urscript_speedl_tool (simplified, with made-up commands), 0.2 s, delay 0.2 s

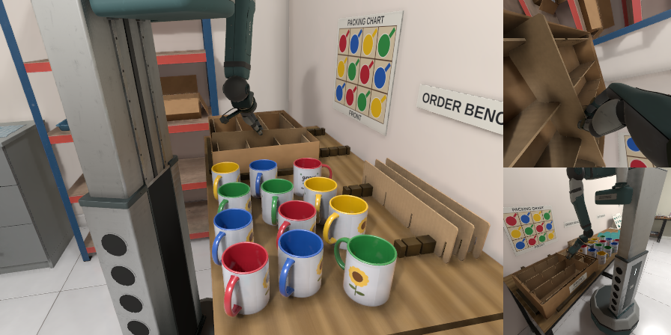R 12 326 1048, 47 87 15, -17 -8 98, 0, tips 15 41 124, 20 52 125, 5 53 125. Base. Camera 442, -2 41 91, 100 5 0

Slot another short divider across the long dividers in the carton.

speedl(in_tool([0.030, -0.006, 0.054, 0.00, 0.00, 0.00]), a=5)
rq_move(255)
set_thumb([0.000, 0.000, 0.000])
set_index([0.000, 0.000, 0.000])
set_middle([0.000, 0.000, 0.000])
set_base([0.000, 0.000, 0.00])
